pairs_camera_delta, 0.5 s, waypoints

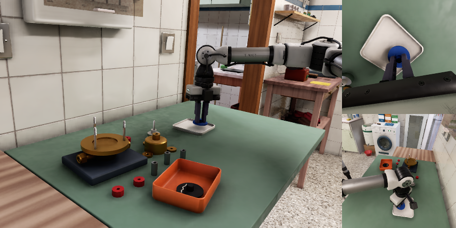R 105 18 954, -6 96 28, 94 -4 33, 14. Base. Camera 1183, 5 -96 -29

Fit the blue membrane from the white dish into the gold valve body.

position x=-100 y=-65 z=-143 rotation rx=+0.0 ry=+0.0 rz=+0.1 grip=-2 | base forward=+0 left=+0 turn_left=+0.0
